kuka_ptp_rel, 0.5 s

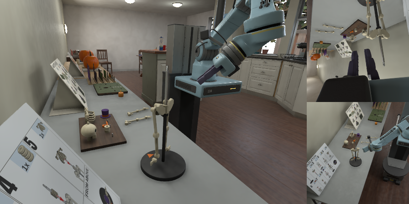R joints 12 55 -31 73 -43 77 -97, 523 -399 272, -47 -52 -71, 78 -63 -5, 15. Torso joints 573. Camera 931 -744 363, -86 40 -31, 41 91 2

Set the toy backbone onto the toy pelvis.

PTP_REL {A1 5.10, A2 -14.64, A3 0.85, A4 21.01, A5 0.23, A6 -20.62, A7 -0.45}
